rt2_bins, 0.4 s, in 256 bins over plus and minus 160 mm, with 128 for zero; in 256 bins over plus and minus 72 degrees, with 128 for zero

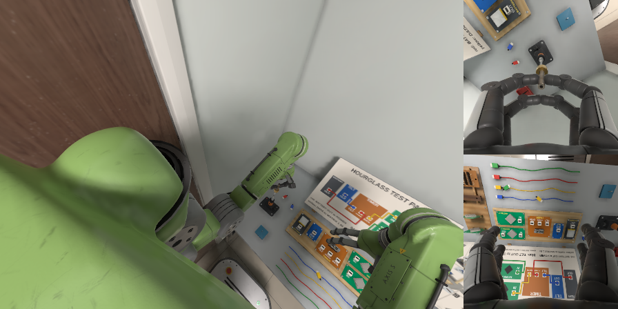R 416 -190 234, 0 0 -100, 0 100 0, 126, tips 18 -74 147, 18 74 147, -18 74 147, -18 -74 147. L 487 138 202, 0 -1 -100, -79 61 0, 3, tips 19 11 130, 18 -9 131, -18 -5 129, -18 6 129. Base. Camera 90 51 833, 48 43 -77, 66 -75 0

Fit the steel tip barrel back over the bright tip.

0 128 128 128 128 128 128 0 128 128 128 128 128 128 128 128 128 128 128 128 129 127 115 129 129 128 255 128 128 128 128 128 128 128 128 128 128 128 128 128 128 128
